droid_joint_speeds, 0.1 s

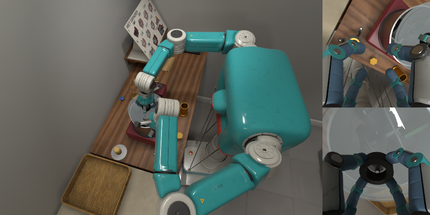R joints 89 21 -72 78 84 -90 -18, 489 -10 1107, 11 -3 -99, -1 100 -3, 40, tips 0 -25 121, 26 0 122, 0 28 122, -27 0 122. L joints 84 57 -58 123 86 -91 -116, 412 150 1199, 29 -10 -95, 89 -32 31, 46, tips 0 30 123, 30 0 123, 0 -30 123, -30 0 123. Torso joints 578. Base. Camera 305 456 1885, 11 -51 -85, -99 -13 -5

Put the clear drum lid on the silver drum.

[-0.10, -0.04, -0.06, -0.01, -0.09, 0.08, 0.02, 0.80, 0.000, 0.000, 0.000, 0.000, 0.000, 0.000, 0.000, 0.000, 0.000, 0.000, 0.000, 0.000, 0.00, 0.01, 0.00, 0.01, 0.00, 0.00, 0.00, 0.64, 0.000, 0.000, 0.000, 0.000, 0.000, 0.000, 0.000, 0.000, 0.000, 0.000, 0.000, 0.000, 0.000, 0.000, 0.000, 0.00]
